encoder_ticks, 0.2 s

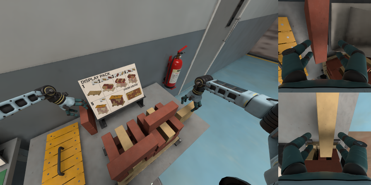R joints 76 59 -90 76 -94 77 -13, 522 -396 232, 0 0 -100, -87 -50 0, 66, tips 18 -41 131, 19 41 131, -19 41 131, -19 -41 131. L joints 86 65 -107 75 -65 59 -65, 533 375 238, 15 -34 -93, 38 -84 38, 66, tips 18 41 131, 19 -41 131, -19 -41 131, -19 41 131. Torso joints 757. Base. Camera 135 -5 779, 70 -5 -71, -7 -100 0
2917,2724,1019,2915,981,2919,1903,66,18,-41,131,19,41,131,-19,41,131,-19,-41,131,3026,2784,833,2902,1309,2717,1307,66,18,41,131,19,-41,131,-19,-41,131,-19,41,131,757,0,0,2048

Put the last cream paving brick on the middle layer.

2917,2723,1019,2914,981,2919,1902,66,18,-41,131,19,42,131,-19,41,131,-19,-42,131,3014,2778,831,2894,1313,2706,1300,67,18,41,131,19,-41,131,-19,-42,131,-19,42,131,757,0,0,2048
